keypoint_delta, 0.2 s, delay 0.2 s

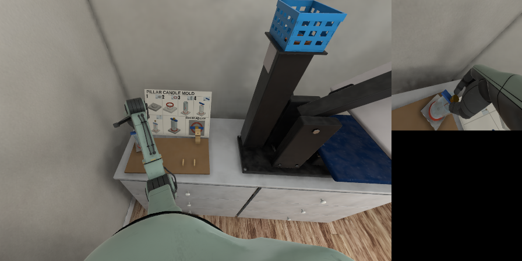R -335 639 578, 0 100 0, -59 -1 81, 13, tips 18 34 149, 22 78 150, 9 54 83, -14 50 74. Base. Camera 815, 0 75 66, 100 0 0

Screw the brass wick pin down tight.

R500500500493500511508500491t484509500i515491500m500500499r500500500 B500500500
